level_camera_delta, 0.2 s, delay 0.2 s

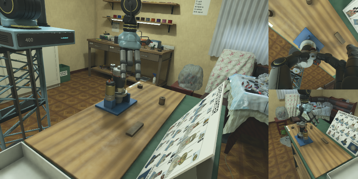R -15 216 748, 1 100 0, 19 -1 -98, 17, tips 0 -23 157, 30 111 167, 0 18 159, -30 107 171. Base. Camera 426, 4 38 92, 100 -10 0

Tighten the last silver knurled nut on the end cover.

R498499500500579500485t500512493i500487508m500481489r500502499 B500500500
